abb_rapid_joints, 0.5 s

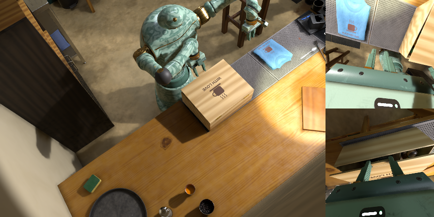R joints 129 11 -92 128 -122 106 -94, 375 -3 173, 39 0 -92, 3 100 1, 50. L joints 153 66 -111 111 -113 126 0, 447 341 279, 13 0 -99, 0 -100 0, 22. Torso joints 218. Base. Camera 1125 -614 1650, -43 16 -89, 61 78 -15
T_ROB_R: MoveAbsJ [129.4,10.8,-92.2,128.5,-122.3,105.6,-93.8], vmax, fine, tool0;
T_ROB_R: g_MoveTo 49.8;
T_ROB_L: MoveAbsJ [153.4,66.3,-111.2,111.4,-112.6,126.0,-0.5], vmax, fine, tool0;
T_ROB_L: g_MoveTo 21.9;
Set_torso [218.2];
Set_base [0.0,0.0,0.0];

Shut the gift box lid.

T_ROB_R: MoveAbsJ [128.5,10.2,-93.5,128.3,-123.0,105.4,-92.9], vmax, fine, tool0;
T_ROB_R: g_MoveTo 43.8;
T_ROB_L: MoveAbsJ [153.4,66.2,-111.2,111.3,-112.6,126.0,-0.5], vmax, fine, tool0;
Set_base [0.2,-0.1,0.0];
